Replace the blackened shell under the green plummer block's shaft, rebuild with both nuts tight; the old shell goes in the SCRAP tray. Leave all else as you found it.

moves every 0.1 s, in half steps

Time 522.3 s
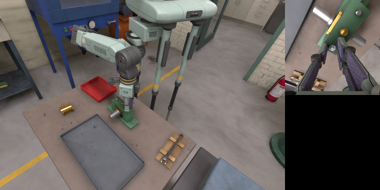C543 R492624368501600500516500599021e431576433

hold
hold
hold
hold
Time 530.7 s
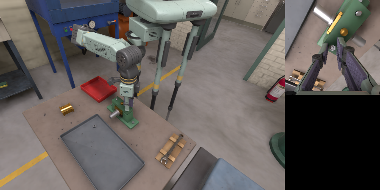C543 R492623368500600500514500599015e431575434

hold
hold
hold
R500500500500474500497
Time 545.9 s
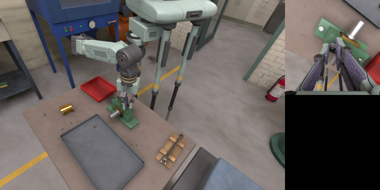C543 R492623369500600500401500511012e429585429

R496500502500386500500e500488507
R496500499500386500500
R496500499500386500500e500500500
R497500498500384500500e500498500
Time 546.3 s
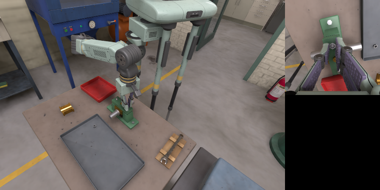C543 R491623369500600500423500436012e429585430

R497500498500384500500
R498500499500386500500e502496501
R500500497500384500500
R500500497500386500500e502492501
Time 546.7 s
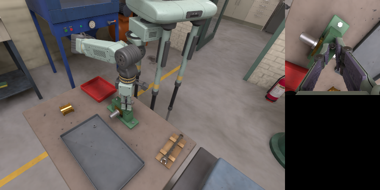C543 R491623368500600500495500400012e429585430

R500500497500384500500e502498497
R501500498500382500500
R502500497500382500500e502502497
R502500497500384500500
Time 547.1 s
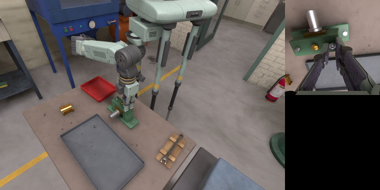C543 R491623367500600500570500429012e430585429

R503500500500386500500e502494501
R504500498500384500500e504496498
R503496500500410500500
R503490500500452500500
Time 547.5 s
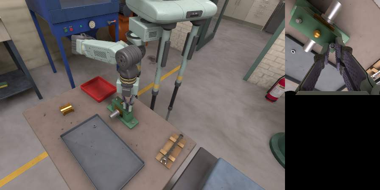C543 R492622367500600500600500497012e430585429

R500490500
hold
hold
hold
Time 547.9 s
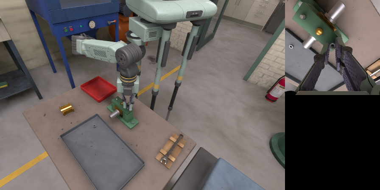C543 R492621367500600500600500503012e430585428

R494482498500512500500
R485468494500526500500
R469478487500550500500
R457504481500570500500
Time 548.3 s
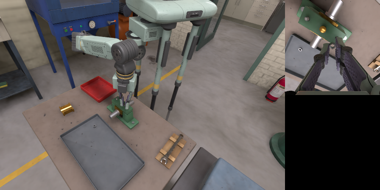C543 R488617365500600500598500478012e431582430

R449520478500580500500
R447526478500586500500
R448526479500586500500
R449526478499582502500
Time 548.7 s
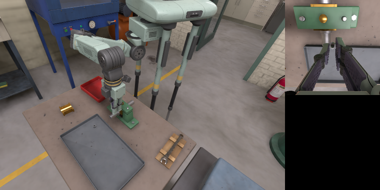C543 R477622361500600500568500426012e428581434

R448528476499584502500
R447528478500586500500
R448526479500584500500
R448526479499584502500
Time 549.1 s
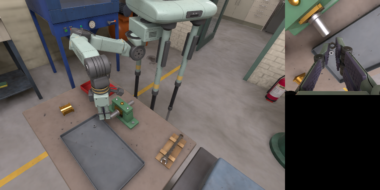C543 R466628356500600501514501401012e427581436

R451526479499584502500
R449526478500584500500
R449526478500584500500
R448526479499584502500
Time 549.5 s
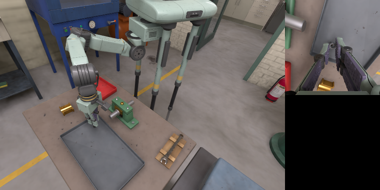C543 R456633352500600501455501411012e426581436

R451526479499582502500
R451526479499582502500
R460522483500566500500
R469514487500550500500
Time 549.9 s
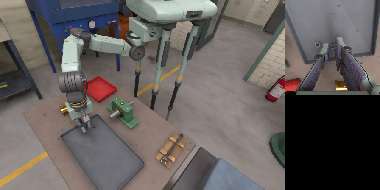C543 R446638348500600501416501445012e426581436

R485506494499528502500
R494502498499510502500
hold
hold
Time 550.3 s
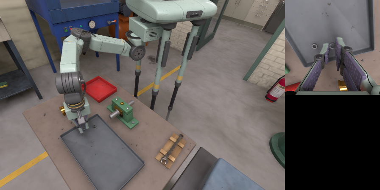C543 R445639347500600500412500452012e426581436

R501516498
R501532498
R501536498
R500526500
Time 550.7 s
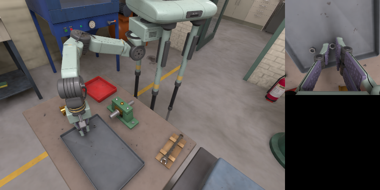C543 R445644347500600500412500452012e426584435

hold
R500504500500500500510
R500502500500500500509
hold
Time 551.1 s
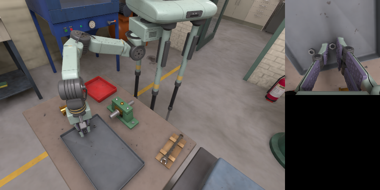C543 R445646347500600500412500452020e425584435

hold
hold
hold
R502478501498500499500
R505456504497498498540
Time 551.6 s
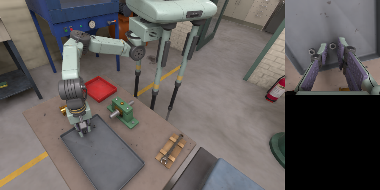C543 R445644347500600500412500452021e425584436

R518436516489496494540e485486531
R533434529481492489540e467496555
R550440547470486480540
R565448560462482474540
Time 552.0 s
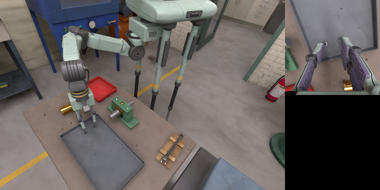C543 R451632353508599487415500447041e420582446

R575450567458480469500
R576452569459480468500
R575452567460480466500
R575454567462480464500
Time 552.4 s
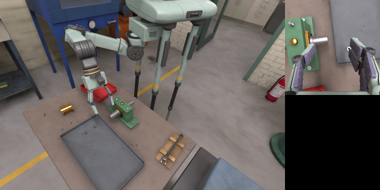C543 R467621367531587462423499436072e409590469

R574460565464480464500
R566474559469482467500
R546500539481488476500
R521522518491494486500
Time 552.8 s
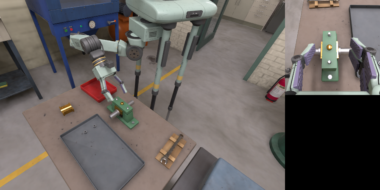C543 R479616378552569449431499428072e405606482

R506522505
hold
R500502500500498500500
R501500498
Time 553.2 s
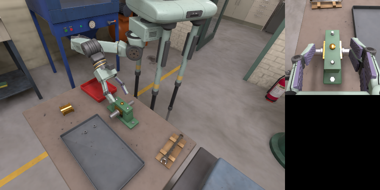C543 R480619379554567449432500427072e405610483

hold
R500502500
R500520500
R500536500
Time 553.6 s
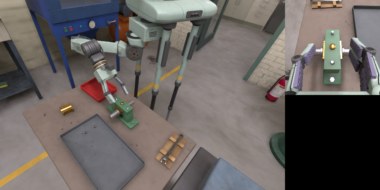C543 R480620379555567449432500427072e405611483

R500544500
R502542501
R500534500
R500524500
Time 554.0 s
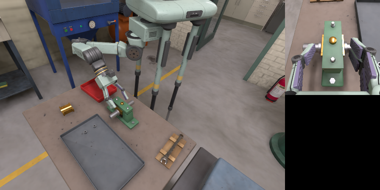C543 R481629379555567449432500427072e405615485

R500514500
hold
hold
R500500500502500501471
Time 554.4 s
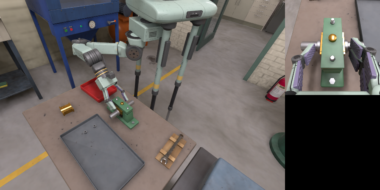C543 R481630379555567449432500427072e405616485

hold
hold
hold
hold
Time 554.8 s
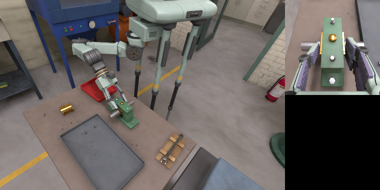C543 R481631379554567450432500427053e405616485

hold
hold
hold
hold
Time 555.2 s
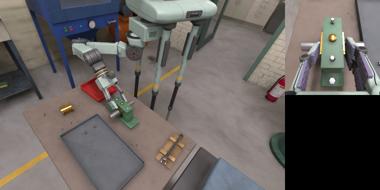C543 R481631379554567450432500427053e405616485

hold
R500478500
R500454500
R500424500
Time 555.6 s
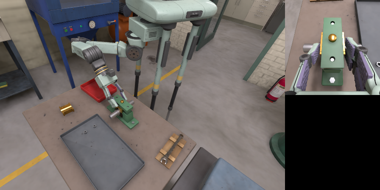C543 R481625378554568451432501427053e405613484

R499406502
R497402500
R497410500
R500428500
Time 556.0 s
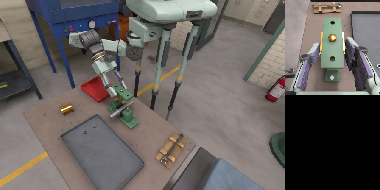C543 R480607379554568450432500427053e405603481

R500444500
R500470500
hold
hold
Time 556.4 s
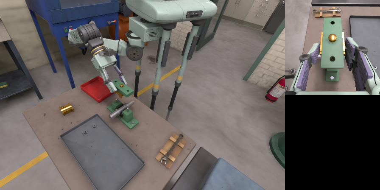C543 R480602378554568450432500427053e406600479

hold
R502498497
R509506482498496496500e502500484
R515516459498492496500e505488469
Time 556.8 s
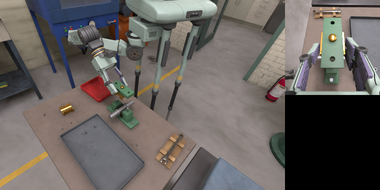C543 R482604376556567451433501425053e406600478

R520528435498490499500e510470456
R522538419498490499500e516456447
R521550404498492499500e524450433
R511558394e530446433
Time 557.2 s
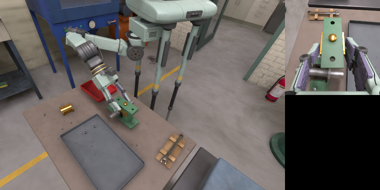C543 R486614358559567455439501421053e409592466

R500564386497502500500e536446427
R485564385497506500500e540452425
R473560385497510500500e542464426
R459552390496512499500e543470432
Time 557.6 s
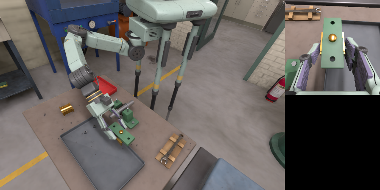C543 R483628334557568453436501423053e417583450

R454538407496512499500e538480441
R454522424497512500500e532486454
R464510448498510499500e523492465
R477500471e513494482
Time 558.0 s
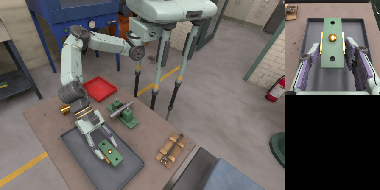C543 R474634320554567449431501428052e424580440

R489494487e506498492
R497492498497502500500e501500496
hold
hold
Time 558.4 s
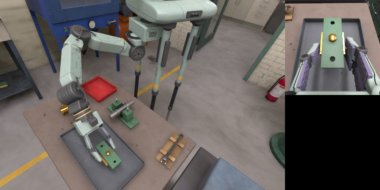C543 R474634319552568448430500429052e425580439

hold
hold
hold
R500492503
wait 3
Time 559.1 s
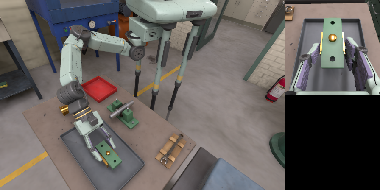C543 R474634319552568448430500429052e425580439

R500512503
R499528504498500496500
R499534504
R499524502
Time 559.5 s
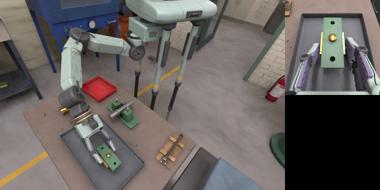C543 R474640319553567448430501429052e424583439

R500516503498498499500
R500510503
R499502502
R502502501500500500515
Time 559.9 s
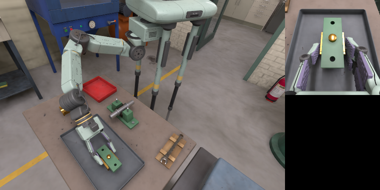C543 R474642319554567448430500428052e423585438

hold
hold
hold
hold
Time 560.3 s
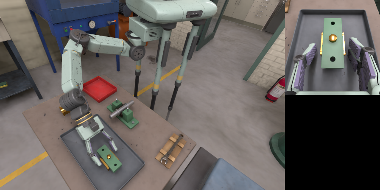C543 R474642319554567448430500428068e423585438

hold
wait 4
R498502499
hold
hold
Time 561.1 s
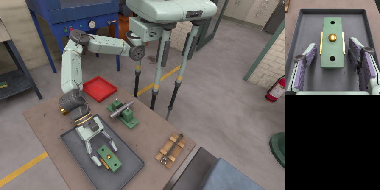C543 R474643319554567448430500428068e423585438

hold
R500474500
R500448503500500500520
R503428520e498470523
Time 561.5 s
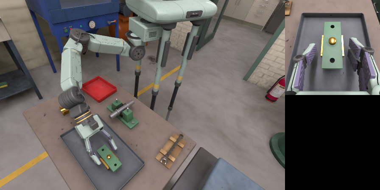C543 R474638319554567448430500428068e424583439

R505430541e484480543
R507448575e463500567
R511464603e451512590
R512476618500498497500e455508601
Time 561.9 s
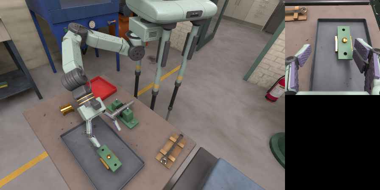C543 R475627330553567448430500429088e417581452

R514482622e463508604
R514482622e470510605
R514482619500496497500e479506603
R514482619e488498608
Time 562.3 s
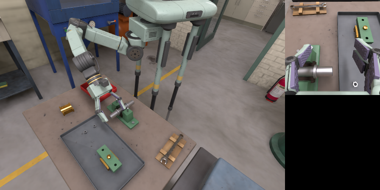C543 R478622358554566448431500428088e411581475

R514486609
R512490586
R508492560
R505496531
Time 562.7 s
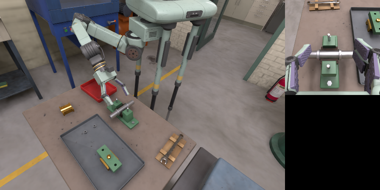C543 R481620377555565448431500428088e411581492

hold
hold
R500500500500498500500
hold
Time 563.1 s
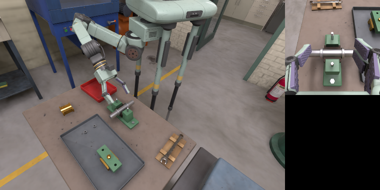C543 R481619378555565448431501427088e411581493

R500500500
R500504500
R500522500
R500542500
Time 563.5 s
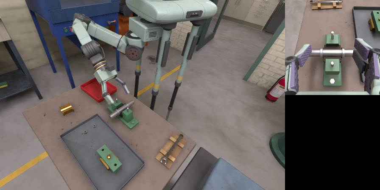C543 R481621378556565449432500427088e411582493

R500554500
R500552500
R500542500
R502530501
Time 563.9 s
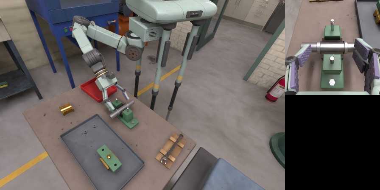C543 R481631378556565449432501427088e410585492

R500516500
R500506500
hold
R500500500500500500474
